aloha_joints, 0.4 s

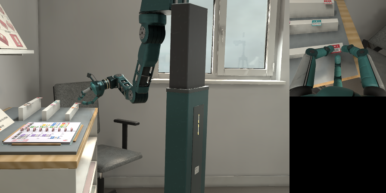R joints 31 19 91 77 -95 60, 587 -67 932, 75 31 -59, 12 -93 -34, 25, tips 0 -21 152, 18 10 153, -18 10 153. Torso joints 666. Base. Camera -799 1478 1205, 52 -84 -12, -85 -53 2
[0.539, 0.323, 1.593, 1.352, -1.657, 1.048, 0.17, 0.000, -0.021, 0.152, 0.018, 0.010, 0.153, -0.018, 0.010, 0.153, 0.666, 0.000, 0.000, 0.000]

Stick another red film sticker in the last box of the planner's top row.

[0.533, 0.340, 1.531, 1.347, -1.643, 1.005, 0.17, 0.000, -0.021, 0.152, 0.018, 0.010, 0.153, -0.018, 0.010, 0.153, 0.666, 0.000, 0.000, 0.000]
